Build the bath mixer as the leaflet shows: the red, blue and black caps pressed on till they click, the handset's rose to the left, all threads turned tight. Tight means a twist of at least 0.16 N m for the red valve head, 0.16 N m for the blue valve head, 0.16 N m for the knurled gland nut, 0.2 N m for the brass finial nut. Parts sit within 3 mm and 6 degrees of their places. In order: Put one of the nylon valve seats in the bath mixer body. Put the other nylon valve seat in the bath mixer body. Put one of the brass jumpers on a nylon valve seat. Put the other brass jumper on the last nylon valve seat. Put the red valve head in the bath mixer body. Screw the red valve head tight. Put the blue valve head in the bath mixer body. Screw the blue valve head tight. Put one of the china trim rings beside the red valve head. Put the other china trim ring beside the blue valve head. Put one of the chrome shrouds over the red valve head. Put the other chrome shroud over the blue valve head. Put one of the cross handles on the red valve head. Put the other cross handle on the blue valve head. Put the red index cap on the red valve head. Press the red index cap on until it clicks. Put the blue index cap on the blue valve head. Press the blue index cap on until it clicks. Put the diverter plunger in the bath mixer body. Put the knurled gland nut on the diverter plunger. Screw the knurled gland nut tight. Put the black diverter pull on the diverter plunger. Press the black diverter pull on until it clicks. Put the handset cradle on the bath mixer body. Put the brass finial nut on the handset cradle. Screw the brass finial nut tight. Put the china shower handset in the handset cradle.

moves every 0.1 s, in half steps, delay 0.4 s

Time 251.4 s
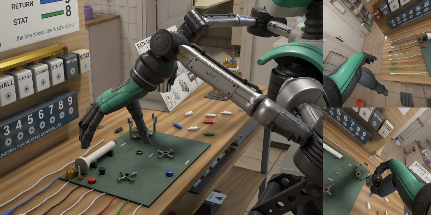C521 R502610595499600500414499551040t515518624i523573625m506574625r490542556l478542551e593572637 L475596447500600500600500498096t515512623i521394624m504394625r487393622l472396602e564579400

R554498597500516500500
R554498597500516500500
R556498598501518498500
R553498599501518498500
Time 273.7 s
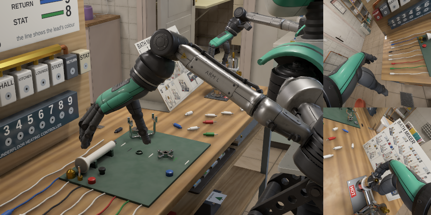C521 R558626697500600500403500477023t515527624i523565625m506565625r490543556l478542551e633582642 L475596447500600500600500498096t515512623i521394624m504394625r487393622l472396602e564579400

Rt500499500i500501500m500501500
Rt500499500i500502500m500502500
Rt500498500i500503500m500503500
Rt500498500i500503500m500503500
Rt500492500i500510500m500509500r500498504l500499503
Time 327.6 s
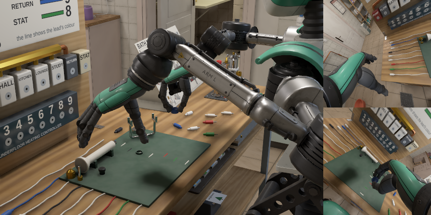C521 R507613538500600500405500530015t516532624i524562625m507562625r490542556l478542551e560578611 L474596448500600500600500498096t515512623i521394624m504394625r487393622l472396602e563579401

R538502604501514498500e576506569
R538498604501514498500e584504564
R538498604501516498500e589504557
R538500604501516498500e597504554
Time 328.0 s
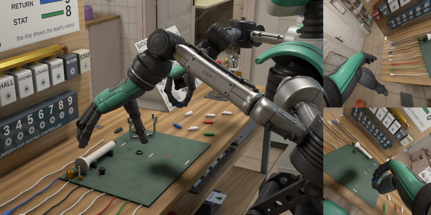C521 R513613554499600499407500537015t516532624i524562625m507562625r490542556l478542551e571579625 L474596448500600500600500498096t515512623i521394624m504394625r487393622l472396602e563580401

R538500604501514498500e601504545
R538500605503514499500e605502538
R538500605502514501500e604500524
R538500604500516500500e607502519
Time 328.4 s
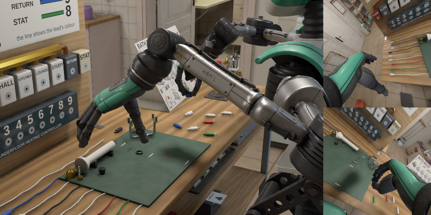C521 R522613576500600499412500547015t516532624i524562625m507562625r490542556l478542551e591580638 L474596448500600500600500498096t515512623i521394624m504394625r487393622l472396602e563579401

R538498604501516498500e601498510
R538500604501514498500e599494501
R538500604500514500500
R538500604500516500500
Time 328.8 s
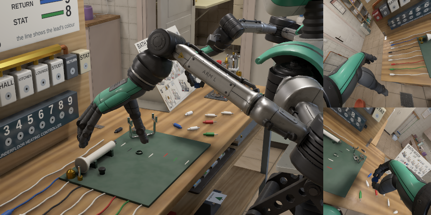C521 R530613599499600500417500556015t516532624i524562625m507562625r490542556l478542551e614581644 L474596448500600500600500498096t515512623i521394624m504394625r487393622l472396602e563579401

R538500604500516500500
R538498604502514501500
R538500604503514499500
R538500604501514498500
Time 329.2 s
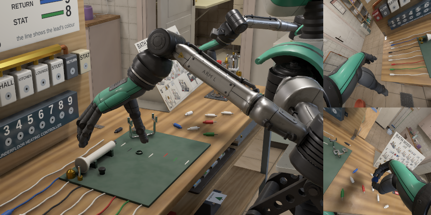C521 R539614624500600499425500567015t516532624i524562625m507562625r490542556l478542551e635579643 L474596448500600500600500498096t515512623i521394624m504394625r487393622l472396602e563579401

R538500604500516500500
R538500604502516501500
R538500604502514501500
R538500604500514500500
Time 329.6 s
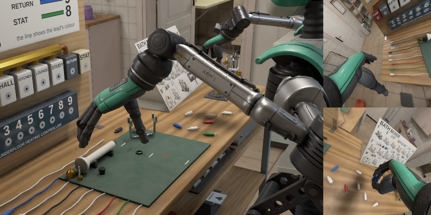C521 R547613644500600500432500573015t516532624i524562625m507562625r490542556l478542551e648578639 L474596448500600500600500498096t515512623i521394624m504394625r487393622l472396602e563579401

R538500604500516500500
R538500604502516501500
R538500604502514501500
R538500604502514501500
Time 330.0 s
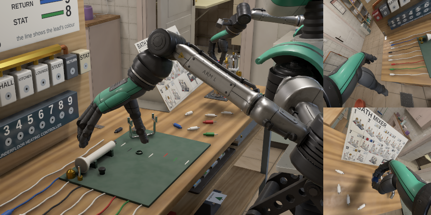C521 R555614666500600500440500580015t516532624i524562625m507562625r490542556l478542551e654577636 L474596448500600500600500498096t515512623i521394624m504394625r487393622l472396602e563579401

R538500604503514499500
R536500603503516499500
R537500601500516500500
R537500601500514500500t500509498i499495498m500496499r500501500
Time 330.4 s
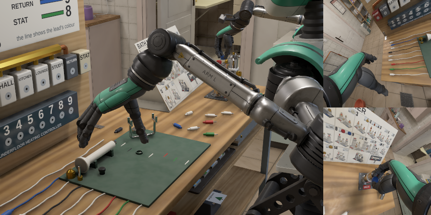C521 R563614689500600499449500586015t516532624i524562625m507562625r490542556l478542551e654577636 L474596448500600500600500498096t515512623i521394624m504394625r487393622l472396602e563579401

R536500603502514501500
R533500600503514499500e449502519
R532500592503514499500e444496516
R524500570503510499500
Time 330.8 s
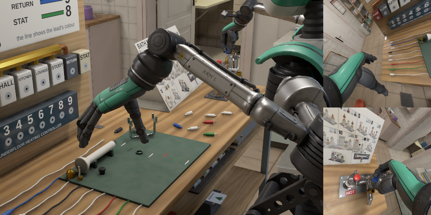C521 R572614711500600499459501591015t516532624i524562625m507562625r490542556l478542551e648579639 L474596448500600500600500498096t515512623i521394624m504394625r487393622l472396602e563579401

R515508545503506499500
R504504521
R500500506502502501500
hold
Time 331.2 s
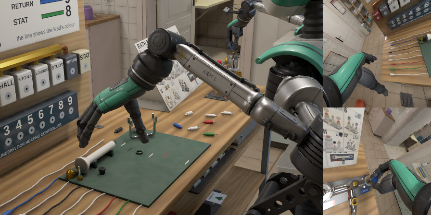C521 R580614733500600499469501595015t515532624i524561625m507562626r490543556l478542551e636579643 L474596448500600500600500498096t515512623i521394624m504394625r487393622l472396602e563579401

hold
hold
R497512501
R497522503
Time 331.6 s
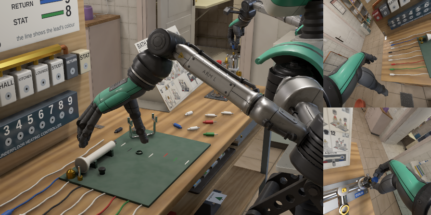C521 R581615736500600500471500596015t515532624i524561625m507562626r490543556l478542551e634579643 L474596448500600500600500498096t515512623i521394624m504394625r487393622l472396602e563579401

R497522503t502509498m499495498
R499518502
R500516500
R501514498
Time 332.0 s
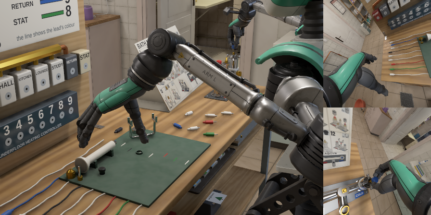C521 R581616736500600500471500596015t515532624i524561625m507562626r490543556l478542551e633579643 L474596448500600500600500498096t515512623i521394624m504394625r487393622l472396602e563579401

R500508500t501506498i499498499m500497499
hold
hold
hold
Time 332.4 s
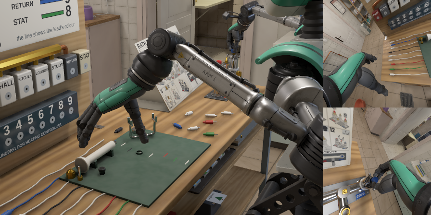C521 R580620737500600500471500596015t516532624i524561625m506562625r490543556l478542551e634580643 L474596448500600500600500498096t515512623i521394624m504394625r487393622l472396602e563579401

hold
hold
hold
R498500499t500508498i500497499
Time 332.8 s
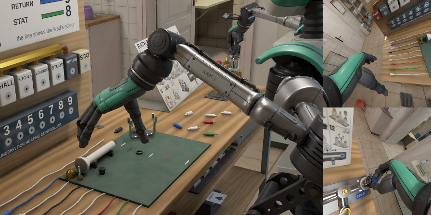C521 R581621737500600500471500596015t516531624i523562625m506562625r490543556l478542551e634580643 L474596448500600500600500498096t515512623i521394624m504394625r487393622l472396602e563579401

hold
hold
Rt500506499
Rt500502500i500499500m500499500
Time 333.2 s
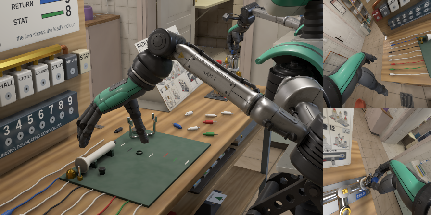C521 R581621737500600500471500596015t516531624i523562624m506562625r490543556l478542551e634580643 L474596448500600500600500498096t515512623i521394624m504394625r487393622l472396602e563579401

Rt500499500i500501500m500501500
Ri500502500
R498498499t501498500i500503500m500502500
Rt501498500i500503500m500503500
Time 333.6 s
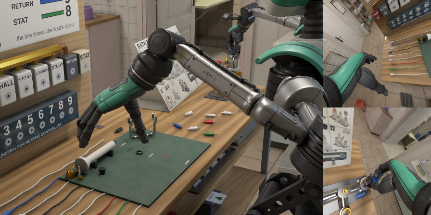C521 R580621737500600500471500596016t515531625i523561624m506562626r490543556l478542551e634580643 L474596448500600500600500498096t515512623i521394624m504394625r487393622l472396602e563579401

Rt500496500i500503500m500504500
Rm500504500r500498503l500499503
Ri500503501r500497504
Rt500499500r500498506l501498506
